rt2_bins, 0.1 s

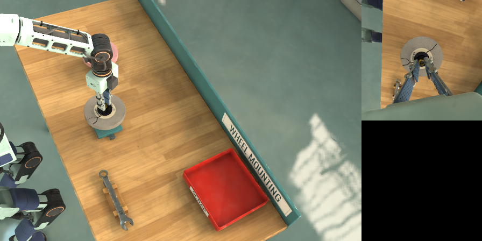R 440 -128 151, 1 0 -100, 90 43 1, 18. Camera 108 -882 1324, 38 40 -83, 84 -53 13

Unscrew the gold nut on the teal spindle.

0 128 128 128 128 128 161 255
